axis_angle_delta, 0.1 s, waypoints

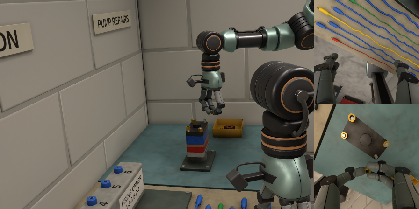R 424 -448 155, 0 0 -100, 19 -98 0, 2, tips 0 -12 129, 12 8 130, -12 8 131. L 545 237 163, 0 0 -100, 0 -100 0, 126, tips 0 75 145, 12 -74 147, -12 -74 147. Base. Camera 789 687 521, -15 -95 -26, -98 18 -8

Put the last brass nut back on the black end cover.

right position: 1.8 -1.7 0.1; rotation: 0.00 0.01 -1.00 14.0; gripper: 0.0; thumb: 0.0 0.3 -0.1; index: 0.0 -0.3 -0.1; middle: 0.0 -0.3 -0.1
left position: 0.0 0.0 0.0; rotation: -0.77 -0.64 0.00 0.1
base: -0.1 0.0 0.0
